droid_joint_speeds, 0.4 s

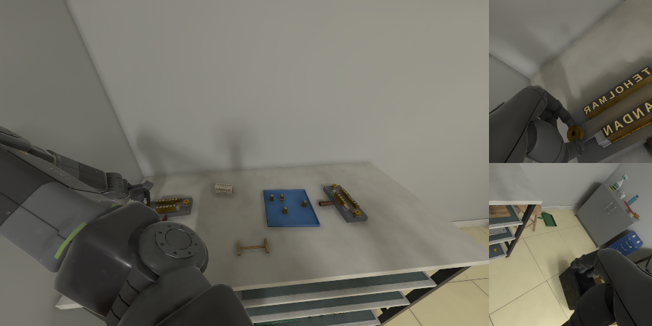R joints 18 79 29 128 -94 103 -147, 318 -387 312, 1 0 -100, 100 0 1, 96, tips 15 -12 123, 21 106 124, 4 106 125, -13 107 122, -28 104 102. L joints 52 136 -116 99 -131 3 -103, -27 730 48, -1 0 -100, -43 -90 0, 8, tips 16 -31 124, 15 -63 125, 7 -45 63, -10 -41 57, -22 -41 51. Torso joints 314. Base. Head 56 32. Camera 50 75 576, 47 70 -54, 82 -57 -2

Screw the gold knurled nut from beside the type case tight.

[0.00, -0.01, 0.01, 0.00, 0.00, 0.01, 0.00, 0.00, 0.000, 0.000, 0.000, 0.000, 0.000, 0.000, 0.000, 0.000, 0.000, 0.000, 0.000, 0.000, 0.000, 0.000, 0.000, -0.17, -0.12, -0.11, -0.22, -0.18, -0.61, -0.14, 1.00, 0.000, 0.000, 0.000, 0.000, 0.000, 0.000, 0.000, 0.000, 0.000, 0.000, 0.000, 0.000, 0.000, 0.000, 0.000, 0.000, 0.000, 0.000, 0.000, 0.00, 0.00]
